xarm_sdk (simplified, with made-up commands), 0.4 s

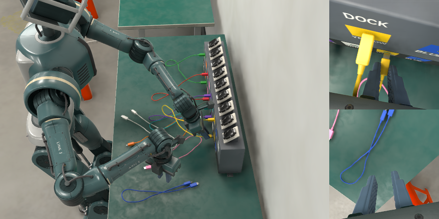R 405 -371 176, 4 6 -100, 83 -56 0, 24. L 581 -82 50, 46 0 -89, -1 -100 0, 13. Base. Camera 408 -1256 1427, 0 69 -72, 100 -3 -2
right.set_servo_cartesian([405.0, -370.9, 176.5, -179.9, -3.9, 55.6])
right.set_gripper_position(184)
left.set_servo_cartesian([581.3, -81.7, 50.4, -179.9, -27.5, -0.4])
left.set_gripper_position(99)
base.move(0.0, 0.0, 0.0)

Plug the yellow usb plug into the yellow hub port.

right.set_servo_cartesian([404.9, -370.8, 177.0, -179.9, -4.0, 55.6])
left.set_servo_cartesian([597.8, -81.5, 50.1, -180.0, -28.5, -0.3])
left.set_gripper_position(2)
base.move(-0.2, 0.1, 0.0)
